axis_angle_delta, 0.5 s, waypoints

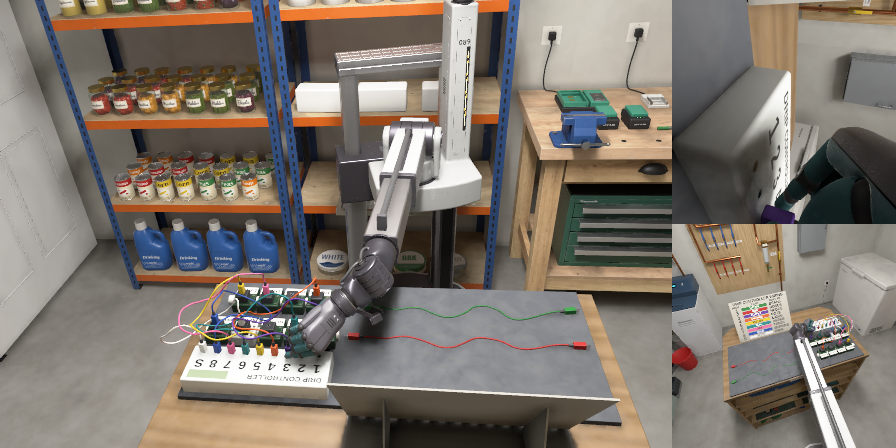R 809 -412 69, -29 -76 -58, 94 -35 0, 0, tips 15 40 121, 15 65 123, 7 32 70, -8 29 65, -18 31 57. Base. Camera 1678 -334 925, -84 4 -54, 9 99 -7

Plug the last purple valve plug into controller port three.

position: 0.3 -0.2 0.0; gripper: 0.8; thumb: 0.0 -1.3 0.0; index: 0.0 0.5 0.0; middle: 0.0 0.1 0.7; ring: 0.0 0.0 0.6; little: 0.0 0.0 0.5
base: 0.0 0.0 0.0
